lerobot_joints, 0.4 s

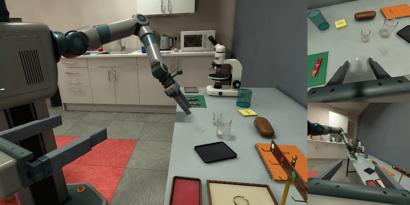R joints 44 20 -21 87 -64 84 -58, 608 -31 282, -21 97 -7, 98 21 1, 128. L joints 14 104 -55 122 -154 40 98, 436 654 54, 51 30 -80, 51 -86 0, 79. Torso joints 659. Camera 977 -181 466, -65 68 -35, 73 68 -4
{"right_j1.pos": 44.3, "right_j2.pos": 20.4, "right_j3.pos": -20.7, "right_j4.pos": 87.3, "right_j5.pos": -64.0, "right_j6.pos": 84.1, "right_j7.pos": -57.5, "right_grip.pos": 100, "left_j1.pos": 13.5, "left_j2.pos": 104.0, "left_j3.pos": -55.3, "left_j4.pos": 122.2, "left_j5.pos": -153.7, "left_j6.pos": 39.9, "left_j7.pos": 97.8, "left_grip.pos": 62, "t1.pos": 658.6}

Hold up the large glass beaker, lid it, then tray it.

{"right_j1.pos": 44.4, "right_j2.pos": 20.3, "right_j3.pos": -20.7, "right_j4.pos": 87.3, "right_j5.pos": -64.0, "right_j6.pos": 84.0, "right_j7.pos": -57.5, "right_grip.pos": 100, "left_j1.pos": 14.9, "left_j2.pos": 91.8, "left_j3.pos": -40.4, "left_j4.pos": 127.5, "left_j5.pos": -143.9, "left_j6.pos": 59.0, "left_j7.pos": 83.3, "left_grip.pos": 58, "t1.pos": 658.5}
